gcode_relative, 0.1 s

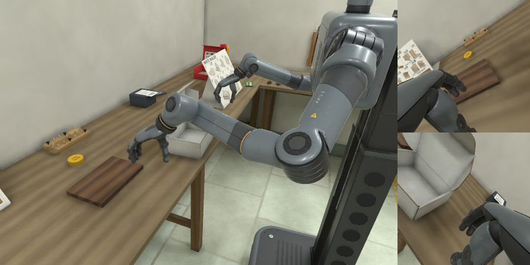R 479 -294 913, 0 0 -100, 98 21 0, 43, tips 17 17 124, 26 76 125, 6 77 125, -15 78 121. L 589 297 916, 1 -2 -100, -99 -10 -1, 80, tips 17 1 124, 28 -95 125, 6 -95 125, -17 -95 121. Base. Camera 224 942 1395, 27 -84 -47, -95 -31 2

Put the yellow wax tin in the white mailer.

T1 G91 G1 X0.0 Y0.0 Z0.0 A0.0 B0.0 C0.0 S43.3
T2 G91 G1 X18.8 Y15.1 Z-0.5 A-0.1 B-0.2 C0.4 S79.6
